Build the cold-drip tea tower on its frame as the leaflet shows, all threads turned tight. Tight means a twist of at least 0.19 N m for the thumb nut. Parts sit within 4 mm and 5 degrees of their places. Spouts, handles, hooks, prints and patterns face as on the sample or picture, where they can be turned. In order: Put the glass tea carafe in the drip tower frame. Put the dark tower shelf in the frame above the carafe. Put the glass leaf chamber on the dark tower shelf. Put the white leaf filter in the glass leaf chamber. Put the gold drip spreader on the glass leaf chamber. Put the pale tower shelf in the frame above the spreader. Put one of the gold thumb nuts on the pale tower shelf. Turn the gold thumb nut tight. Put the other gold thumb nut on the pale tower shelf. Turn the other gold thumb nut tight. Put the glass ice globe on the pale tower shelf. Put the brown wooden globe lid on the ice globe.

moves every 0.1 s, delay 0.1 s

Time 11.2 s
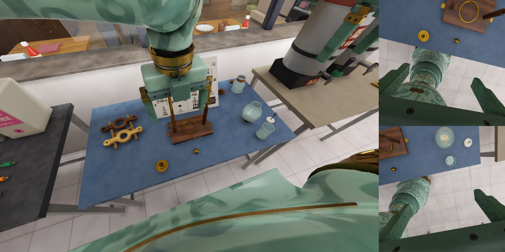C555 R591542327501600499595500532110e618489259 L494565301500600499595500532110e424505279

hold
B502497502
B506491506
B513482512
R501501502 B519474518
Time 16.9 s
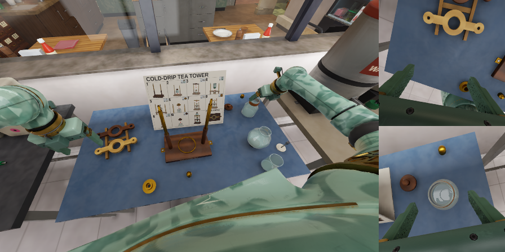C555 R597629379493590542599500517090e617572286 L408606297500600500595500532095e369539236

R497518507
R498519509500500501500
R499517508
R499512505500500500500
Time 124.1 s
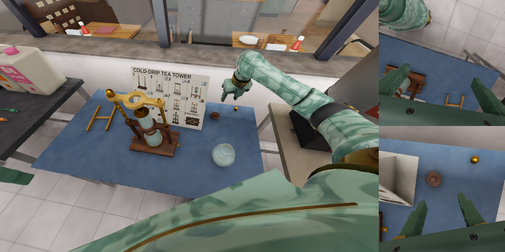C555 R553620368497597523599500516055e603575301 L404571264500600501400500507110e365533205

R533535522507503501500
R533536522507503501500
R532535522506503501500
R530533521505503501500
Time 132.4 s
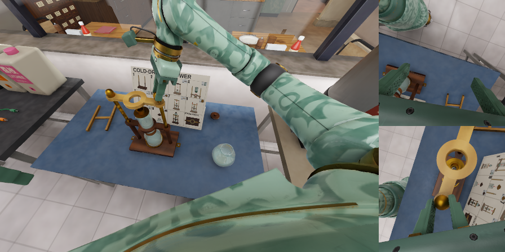C555 R473574326464593487466500594025e556558325 L404571264500600501400500507110e365533205

hold
hold
R501499500
R501498500499500502500
R501498500498500504500
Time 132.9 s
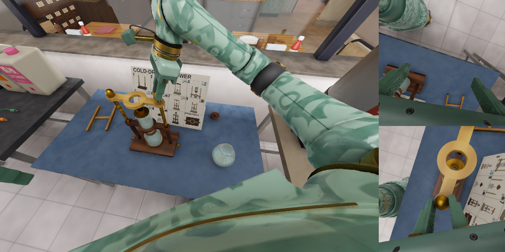C555 R473574326464592487466500594025e556557325 L404571264500600501400500507110e365533205

R502498500497500504500
R502498500498500504500
R501498500498500505500
R501498500497500505500
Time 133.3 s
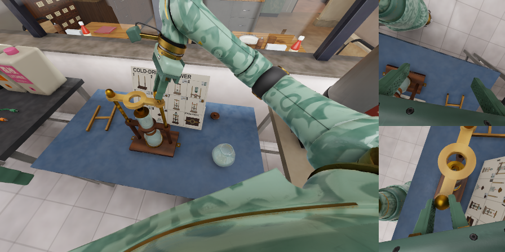C555 R474573326458590484466501594025e557559325 L404571264500600501400500507110e365533205

R502498500497500505500
R502498500498500504500
R501501500499499503500
R500504499
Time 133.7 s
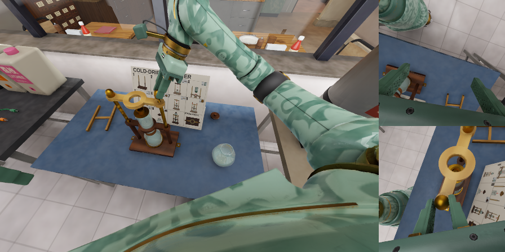C555 R474572327453586481465502594025e560563324 L404571264500600501400500507110e365533205

R500505499500500500500
R500505499
R500506500
R500506500
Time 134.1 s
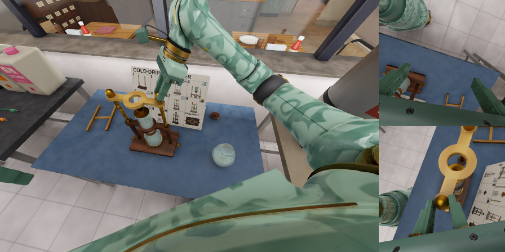C555 R474575327452586481465502594025e560565323 L404571264500600501400500507110e365533205

R500505500
R501505499
R501504499
hold
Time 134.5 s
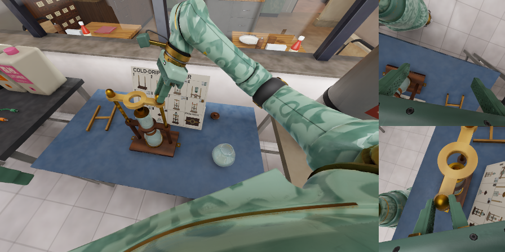C555 R474577327452586481465501594025e560567322 L404571264500600501400500507110e365533205

R501499500
hold
hold
hold
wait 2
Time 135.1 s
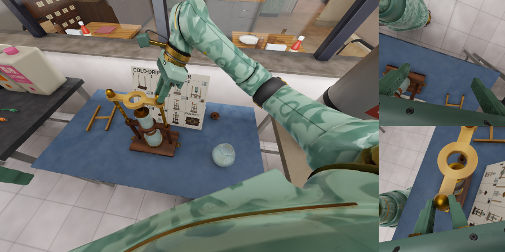C555 R474577327452586481465502594025e560566323 L404571264500600501400500507110e365533205

R501499500500500500513
hold
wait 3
R500499499
R500499499500500499500
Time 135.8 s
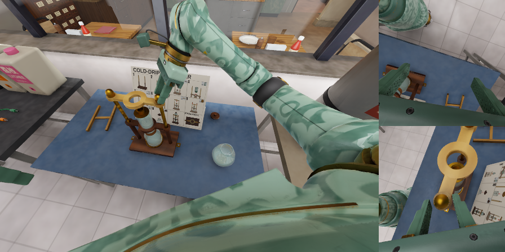C555 R474577327452586481465502594038e560566323 L404571264500600501400500507110e365533205

R500500499501500496500
R500501500503500494500
R500501500504501492500
R500501500504501491500
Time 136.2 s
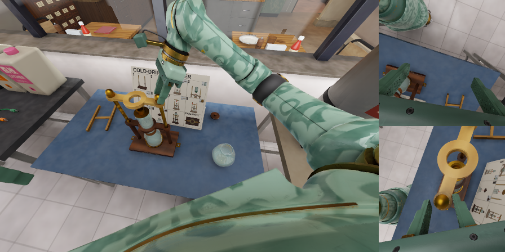C555 R474577327458589483465501594038e558562324 L404571264500600501400500507110e365533205

R500501499504500490500
R500501499504500490500
R500501500504500491500
R500501500504500491500
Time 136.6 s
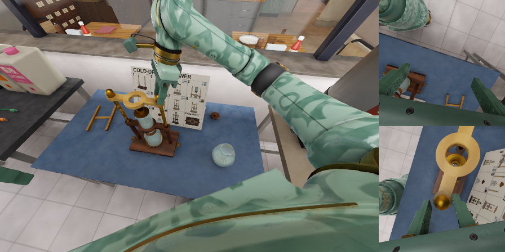C555 R474578326469594488466501594038e555556326 L404571264500600500400500507110e365533205

R500501500504500491500
R499500500504501491500
R499500499503501491500
R500500499503500490500
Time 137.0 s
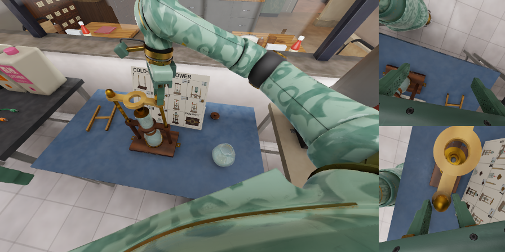C555 R474578327484598494466500594038e550548327 L404571264500600500400500507110e365533205

R500500500504500490500
R500500500504500492500
R500500499503500494500
R501500500502500496500
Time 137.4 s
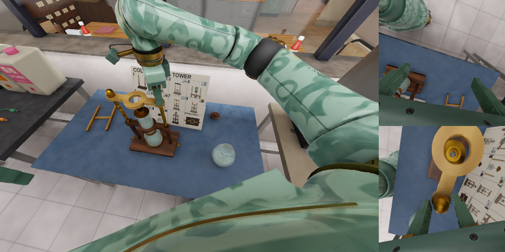C555 R473579327497600499466500594038e545542327 L404571264500600501400500507110e365533205

R501500500501500498500
hold
hold
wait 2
R500499499
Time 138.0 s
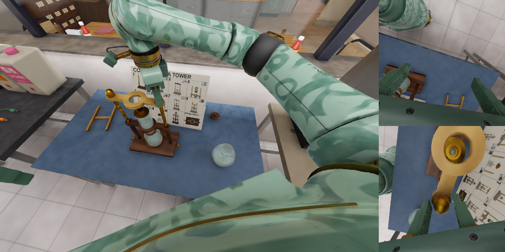C555 R473579326500600500466500594038e544541327 L404571264500600501400500507110e365533205

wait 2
R500500499
hold
R500500499500498500500e498503500
R500499500500487499500e497508499
R500499500500474499500
R500499500500461500500e498507499
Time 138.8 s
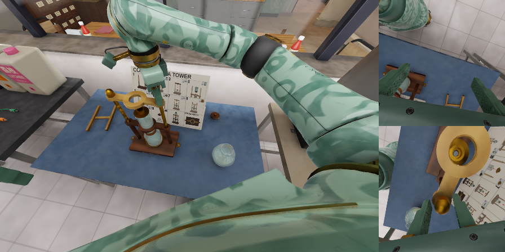C555 R473578326500600500449500586038e543543326 L404570264500600501400500507110e365533205

R501500499500452500500e500502500
R501500500501448499500e501500500
R500500500501447499500e500499500
R500500499500447499500e500501500
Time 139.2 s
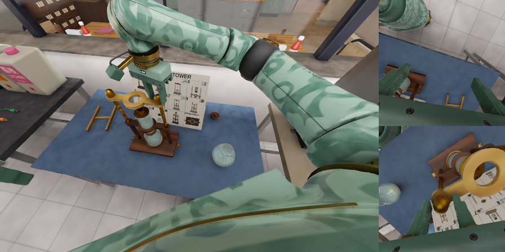C555 R473579326500600501405500530038e543544326 L404570264500600501400500507110e365533205

R500499499500447500500e501501500
R500499500500447500500e501501500
R501499500500447499500e500501500
R501500500500447499500e500500500
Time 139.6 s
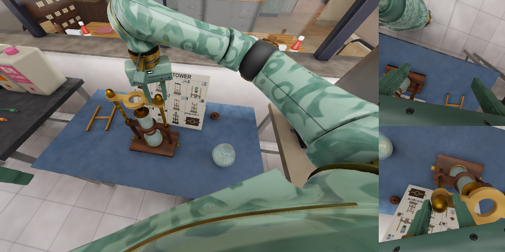C555 R473579326500600500411500455038e543544326 L404570264500600500400500507110e365533205

R500500499500447500500e501500500
R500499500500447500500e501499500
R500500499500447500500e500502500
R500500500501447499500e500501500
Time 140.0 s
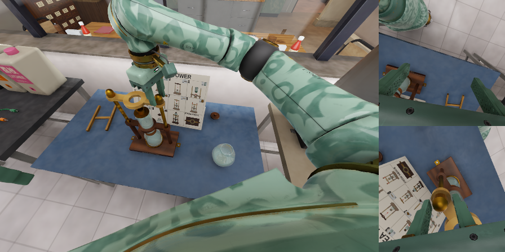C555 R473579326499600500468500405038e543544326 L404571264500600501400500507110e365533205

R500500500501447499500e500501500
R500499500500447500500
R501499499500449500500
R501500499500458499500
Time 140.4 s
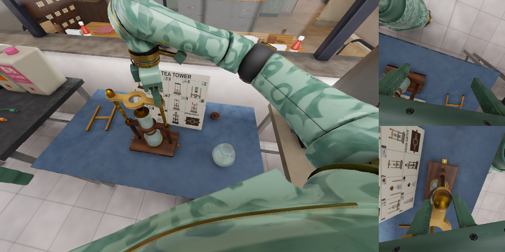C555 R473579326499600500534500406038e543546326 L404570264500600501400500507110e365533205

R500500500500471499473
R499499500500495500500
R500500499500518500500
R500500501500538500500
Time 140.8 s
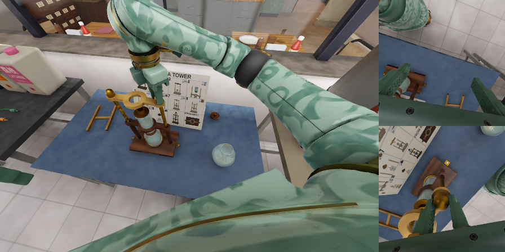C555 R473579326499600500559500419025e541549326 L404570264500600501400500507110e365533205

R501500501500551501500e506485503
R501500500501556501500
R501500500500557500500
R501500499500557500500
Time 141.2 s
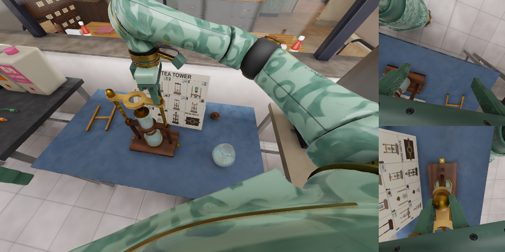C555 R473579326499600500491500400025e543543326 L404570264500600500400500507110e365533205

R501500498500557500500
R501499497500556500500e504481500
R501499496499556501500
R501499496499557501500
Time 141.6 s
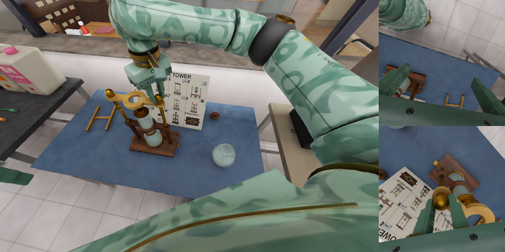C555 R473579327500600501421500438025e545534326 L404570264500600500400500507110e365533204

R500499495499557501500
R499500496499557500500
R499500495499556500500
R498500495499556501500
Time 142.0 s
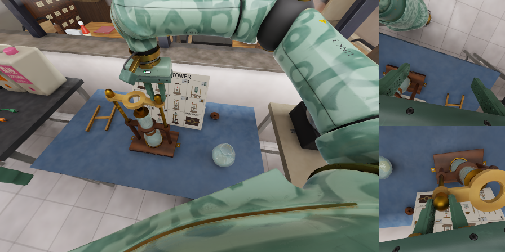C555 R474579327500600501403500526025e546523325 L404570264500600500400500507110e365533205

R497499495499557501500
R497499495499557501500
R496499496500557502500
R496499496500557502500
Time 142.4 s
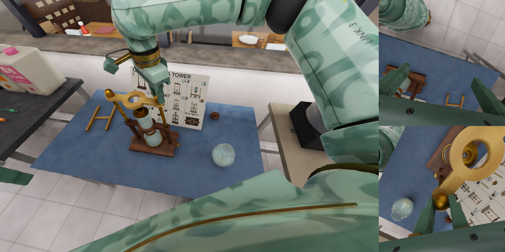C555 R474579327501600500453500588025e545514323 L404570264500600500400500507110e364533205

R496499497500557502500
R495499497500556502500
R495499498500556502500
R495499498500557502500
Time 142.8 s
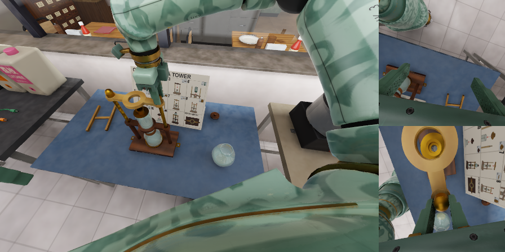C555 R474579326501600500522500598025e544508321 L404570264500600500400500507110e364533205

R495499499500557501500
R495499499500557501500e494487492
R496499499500557502500e498493496
R496499500500557502500e500498499
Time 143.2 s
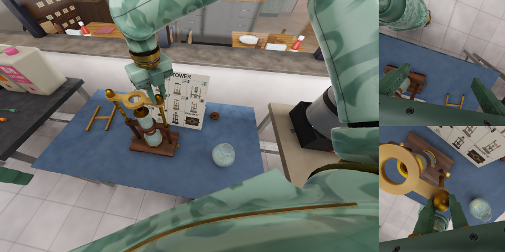C555 R474579326501600499591500541025e542500317 L404570264500600501400500507110e365533205

R496499500500555502500e500500500
R497499500501550501500e501503502
R497499500501541501500e501503502
R498499500500525502500
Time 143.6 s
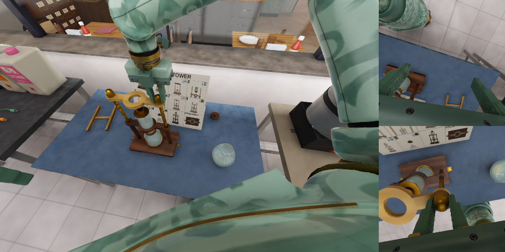C555 R474579326501600500598499478025e542500317 L404570264500600501400500507110e365533205

R498499500
hold
hold
R500500500500500500500
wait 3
R499499500501487501513
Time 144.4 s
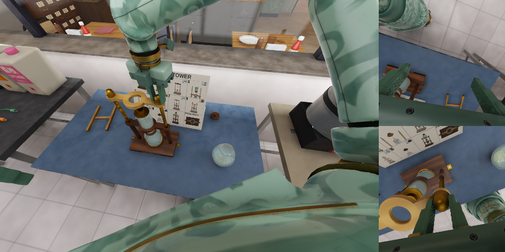C555 R474579326500600499593500464025e543501317 L404570264500600501400500507110e365533205

R498499500501472501500
R499500500500459500500
R500500500500450500500
R501500500500446500500
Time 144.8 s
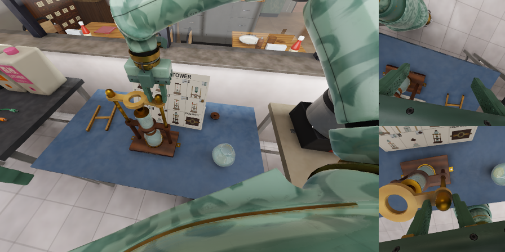C555 R473579326499600499600501508038e545507320 L404570264500600501400500507110e365533205

R501500500500445500500
R500499500500446500500
R500500499500446500500
R500500499501445500500
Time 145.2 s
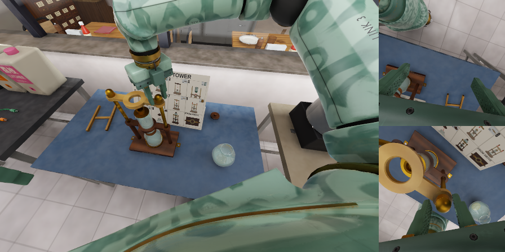C555 R473579326499600499564502577038e546516324 L404570264500600501400500507110e365533205

R500500499501445500500
R501500499500445499500
R501500500500446499500
R500500500500446500500
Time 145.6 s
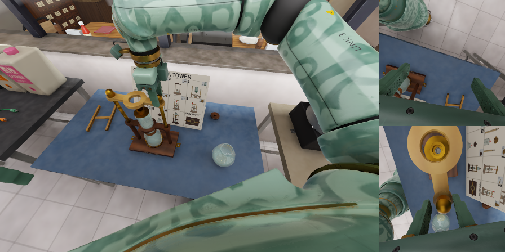C555 R474579326500600498489502599038e546524326 L404570264500600501400500507110e365533205

R500500500500445500500
R500500499501445500500
R500500499501446500500
R500500499500446500500
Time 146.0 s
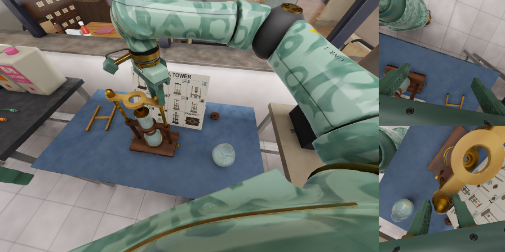C555 R473579326500600499427501569038e546530327 L404570264500600501400500507110e365533205

R500500500500445500500
R501500500500445500500
R501500500501446500500e494522499
R500500499501446500500
